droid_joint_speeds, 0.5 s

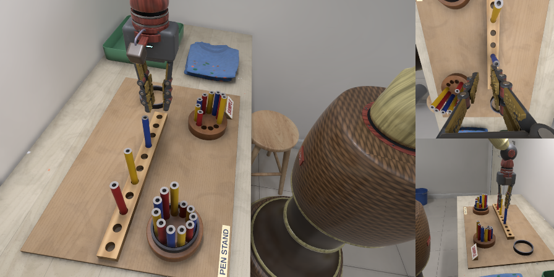R joints -10 22 20 93 0 45 93, 609 101 174, -2 0 -100, 99 12 -2, 26. Torso joints 244. Camera 435 506 553, 7 -65 -75, -97 -23 10

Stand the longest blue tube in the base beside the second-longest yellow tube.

[-0.05, 0.11, -0.03, -0.13, 0.00, 0.04, 0.05, 0.80, 0.000]
